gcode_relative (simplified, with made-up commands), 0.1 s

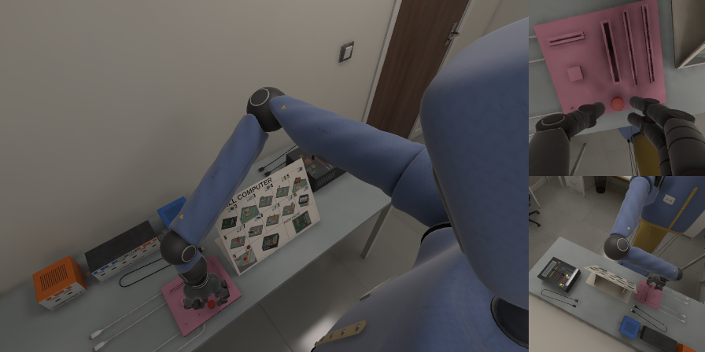R 530 136 68, 0 0 -100, -33 -94 1, 38, tips 0 -31 177, 15 30 179, -15 29 179. Base. Camera 135 196 1065, 52 -42 -74, -65 -76 -3

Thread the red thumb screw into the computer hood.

G91 G1 X0.0 Y0.2 Z-7.0 A0.0 B0.0 C0.0 S38.1
